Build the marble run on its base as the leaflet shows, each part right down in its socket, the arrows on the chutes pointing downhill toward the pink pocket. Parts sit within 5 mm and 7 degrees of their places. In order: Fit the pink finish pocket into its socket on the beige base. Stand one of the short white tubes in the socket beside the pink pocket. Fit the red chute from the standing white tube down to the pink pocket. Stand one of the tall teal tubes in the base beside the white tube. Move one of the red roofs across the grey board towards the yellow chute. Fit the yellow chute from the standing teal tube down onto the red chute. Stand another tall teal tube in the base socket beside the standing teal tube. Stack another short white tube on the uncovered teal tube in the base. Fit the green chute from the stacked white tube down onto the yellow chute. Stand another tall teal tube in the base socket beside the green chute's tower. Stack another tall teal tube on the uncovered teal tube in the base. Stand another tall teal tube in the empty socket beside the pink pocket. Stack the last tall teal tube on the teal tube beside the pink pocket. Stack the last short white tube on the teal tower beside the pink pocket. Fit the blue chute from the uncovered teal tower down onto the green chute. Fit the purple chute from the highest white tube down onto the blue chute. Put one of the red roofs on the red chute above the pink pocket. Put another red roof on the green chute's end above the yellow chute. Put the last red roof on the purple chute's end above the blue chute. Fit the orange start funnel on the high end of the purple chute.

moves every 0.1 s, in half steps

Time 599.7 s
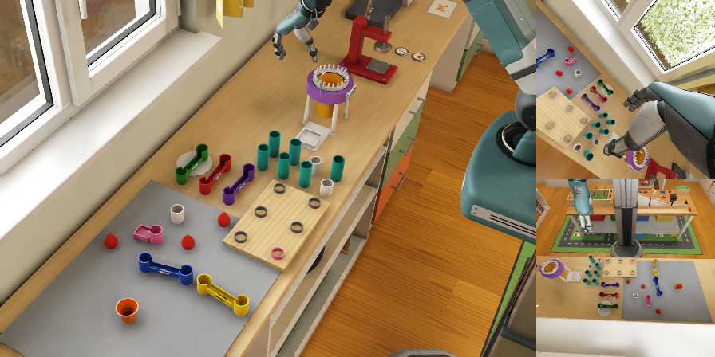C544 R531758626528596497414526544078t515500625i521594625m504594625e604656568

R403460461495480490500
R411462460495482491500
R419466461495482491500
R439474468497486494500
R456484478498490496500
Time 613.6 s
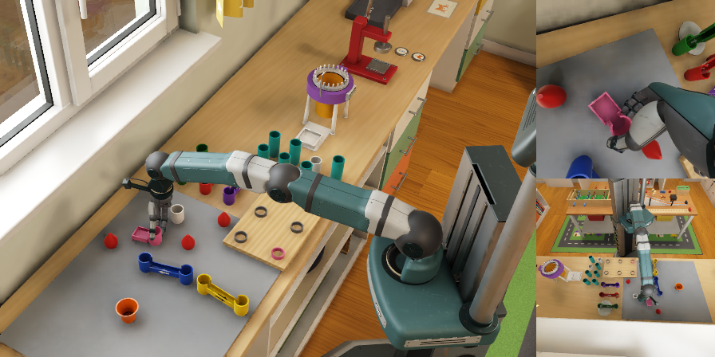C544 R442885583491580441512560579047t515510625i521575626m504569626e528807559

Rt500506499i500496499m500499499
Rt500515498i500491498m500498498
R500498500t501522497i500487497m500495497
R500486500m500493497
R502470500t501516498i499488498m500492499
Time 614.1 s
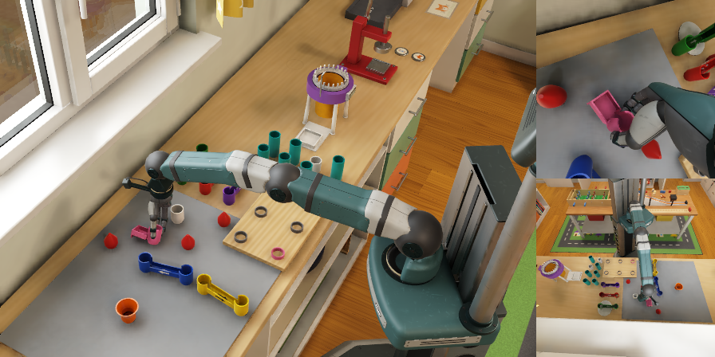C544 R442884583491580441512560579032t515521623i521569624m504566624e528806559

R514448499500494502500i499487498m500492499
R531434495502484504500t501516497i499486497
R555432491503472506500t501518496i500485496m500491497
R579440487505460509500i500486496
R598454483509452511500
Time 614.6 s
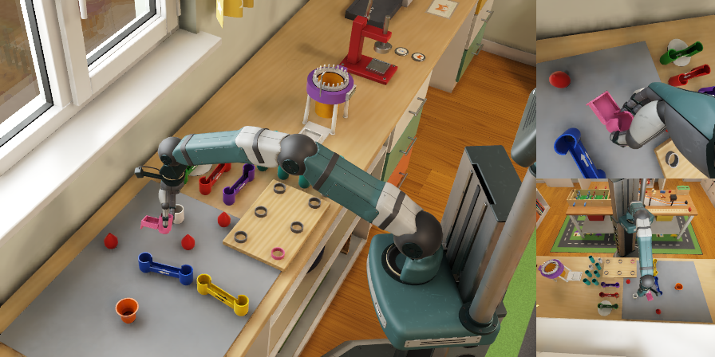C544 R452869582498581442494558581030t515520624i521567625m504563625e536778557

R608468480511448511500
R612480478511446509500
R612488478513446509500
R612494478515446507500
R612498478517446508500
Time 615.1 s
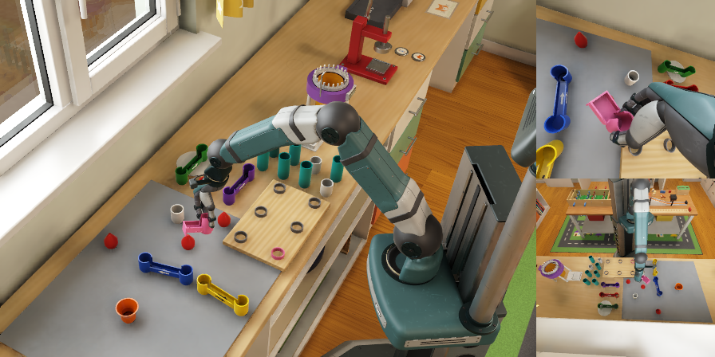C544 R479864577513587453454547575030t515520624i522567625m503563625e556751551

R610504478518448506500
R610508478520448506500
R611512476522448504500
R613516476524450504500
R602520479522454502500
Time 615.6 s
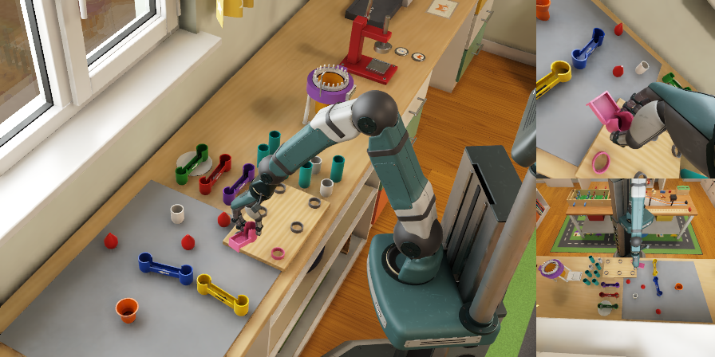C544 R511866572523596483418529549030t515520624i522567625m503563625e573738545

R588520482520460502500
R566518486516472499500
R545514490510482499500
R525508494506490499500
R512504497502494498500
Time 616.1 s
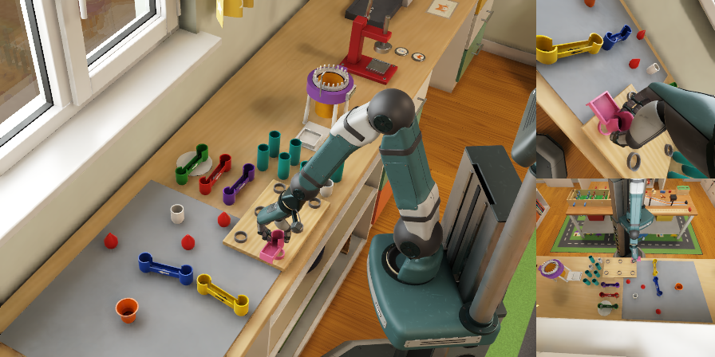C544 R526870569524597500408523532030t515520624i522567625m503563625e579735543

R504502500
R502502500500500500500
hold
hold
hold
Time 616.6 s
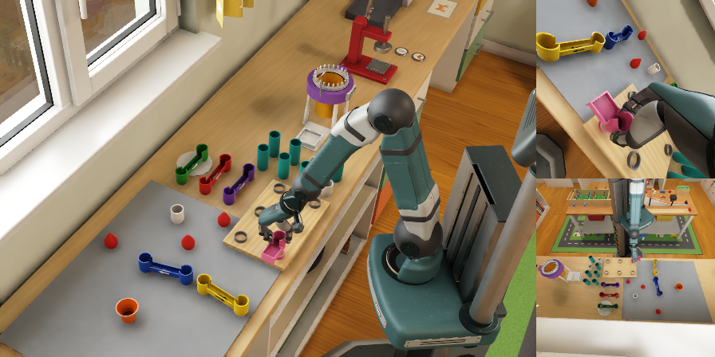C544 R527870569524597502408523531030t515520624i522567625m503563625e579735543

R500512504t501517497i499488497m501494498
R499524508502498500500t501514497i499490497
R499530508t501512498i499491498m501495499
R500526504500500500500t501510498i499492498
R502522500t501509499i499493499m500496499
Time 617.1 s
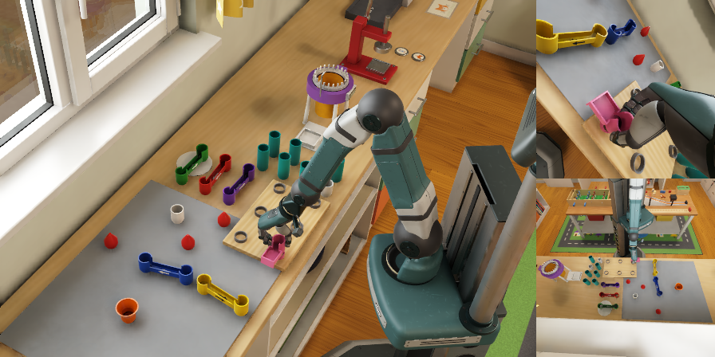C544 R527876570525597502408523531031t515519624i521567625m504563626e574738546

R502518500
R502514502t500508499
R502512504500500500500i500494498
R500510502
R500510500t500508499m501497499
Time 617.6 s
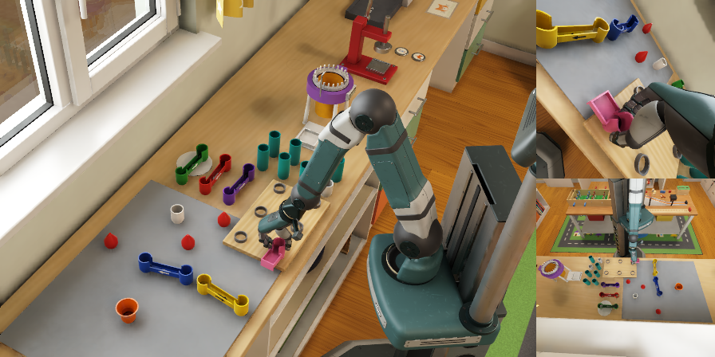C544 R528880571525597502408523531031t515518624i521567625m504563625e571740548

hold
Rt500508499i500495499
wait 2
Rt500504500i500498500m500499500
Rt499500500i499500500m500499500
R502500500t500498500i500502500m500502500
Rt500496500i500504500m500505500
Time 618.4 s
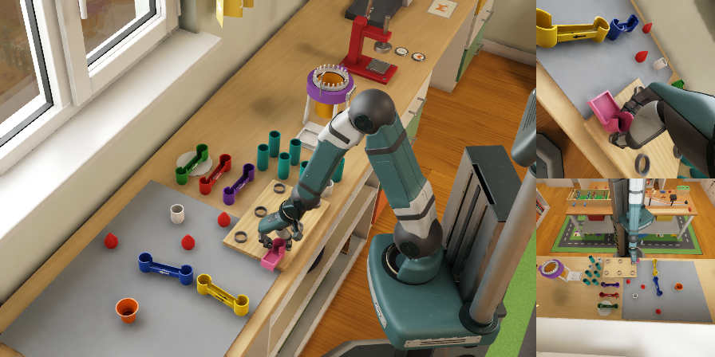C544 R528880571524597503408523531035t515516625i521568625m505564625e571740548

Rt500490500i500512500m500513500
R500498500t500486500i500519500m500520500
R500494500t500492500i500516500m500520500
R500490500i500509500
R500482500t500501500
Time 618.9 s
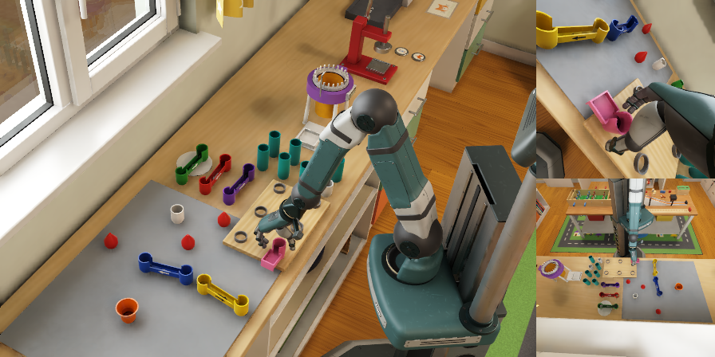C544 R528879571525597502408523531066t515505625i521587625m504587626e572739548

R500470502
R502452504500502500500
R507438513500506500500
R521436536500516502500
R537444562498528502500
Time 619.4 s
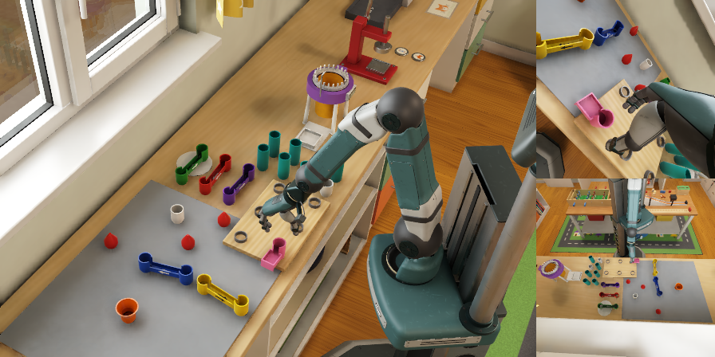C544 R530865576524597500410522538066t515506625i521587626m504588625e584734542

R545456576498534502500
R547464583500536504500
R548470587500536504500
R552474587500536504500
R554480589500536504500
